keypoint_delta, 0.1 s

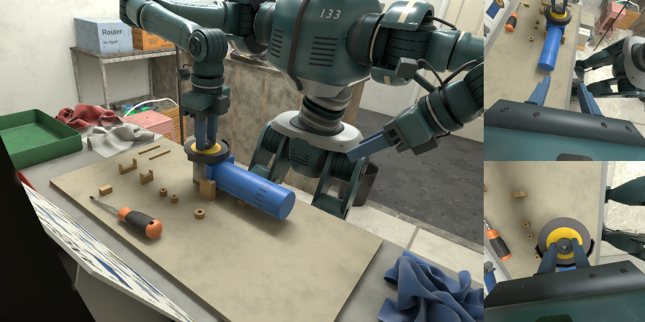R -58 317 672, 0 100 0, 53 0 85, 29. L 230 240 522, -55 71 44, 62 0 78, 52. Base. Camera 438, 3 47 88, 100 -7 0

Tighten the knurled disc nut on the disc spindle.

R501500498493500487509500512 L500500500 B500500500
